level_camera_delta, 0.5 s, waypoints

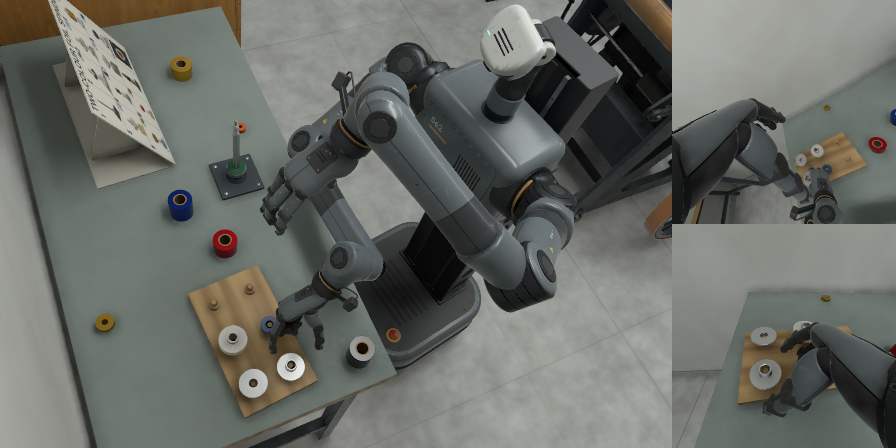R 85 1214 406, 8 85 -52, -100 6 -4, 52, tips 17 0 124, 28 93 125, 6 44 75, -13 40 67. L 57 822 521, 0 100 0, 83 0 56, 96, tips 17 13 122, 29 -106 123, 6 -107 125, -18 -107 121. Base. Camera 2058, 12 86 50, 99 -14 0

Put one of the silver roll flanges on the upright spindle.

R492538473500500500494t500503500i499495500m500500500r500500500 L500500500 B500500500
